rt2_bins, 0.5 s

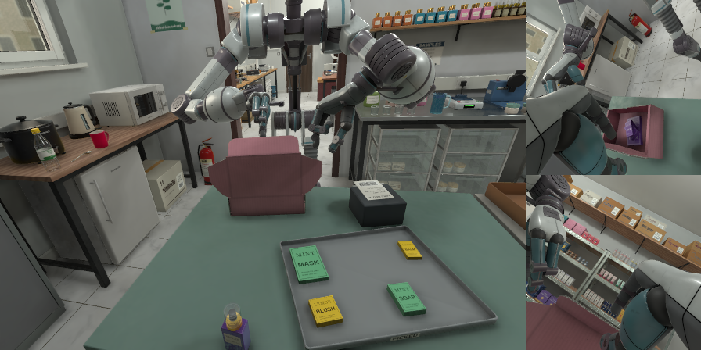R 652 -106 258, 76 7 -65, 64 9 76, 20, tips 21 30 153, 22 86 155, 9 54 92. L 716 77 228, 30 -29 -91, 69 72 -1, 20, tips 21 -30 154, 23 -86 155, 9 -55 93. Base. Camera 1409 -10 479, -89 -12 -45, -10 99 -7

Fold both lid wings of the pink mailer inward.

0 126 105 140 97 127 185 212 128 128 128 128 128 128 128 128 128 128 128 128 128 128 128 212 128 128 128 128 128 128 128 128 128 128 128 128
